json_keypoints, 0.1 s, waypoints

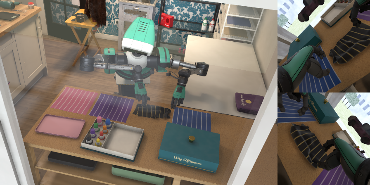R 473 -6 868, 0 1 -100, 99 14 0, 45, tips 15 17 125, 24 77 125, 6 77 125, -10 40 66, -22 39 59. L 535 203 876, -1 0 -100, -88 47 1, 45, tips 15 -17 124, 24 -76 125, 6 -76 125, -10 -41 66, -21 -39 59. Base. Camera 1880 -330 1993, -79 17 -59, 16 99 7
{"right": {"points": [472.9, -7.1, 988.1, 441.0, -10.8, 868.0, 505.3, -2.0, 868.2], "thumb": [15.0, 16.7, 124.5], "index": [23.6, 76.6, 125.2], "middle": [6.1, 76.7, 125.1], "ring": [-9.9, 40.3, 66.1], "little": [-21.7, 39.2, 59.2]}, "left": {"points": [536.2, 203.1, 996.3, 506.3, 218.4, 876.7, 563.2, 187.9, 876.0], "thumb": [15.2, -16.8, 124.2], "index": [23.6, -76.3, 125.3], "middle": [6.3, -76.5, 124.9], "ring": [-9.7, -40.5, 65.7], "little": [-21.0, -39.3, 59.1]}, "base": [0.0, 0.0, 0.000]}

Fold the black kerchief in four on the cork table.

{"right": {"points": [459.5, -33.6, 985.4, 427.3, -31.1, 865.4, 491.8, -36.4, 865.4], "thumb": [14.9, 16.7, 124.0], "index": [23.5, 76.1, 125.2], "middle": [6.2, 76.5, 125.0], "ring": [-9.9, 40.5, 66.2], "little": [-21.1, 39.0, 58.8]}, "left": {"points": [531.1, 182.6, 985.2, 501.1, 197.4, 865.5, 558.1, 168.0, 864.8], "thumb": [15.2, -16.3, 124.2], "index": [24.0, -76.5, 125.3], "middle": [6.2, -77.0, 125.0], "ring": [-9.6, -39.7, 66.2], "little": [-20.7, -39.4, 59.2]}, "base": [0.2, -0.1, -0.001]}
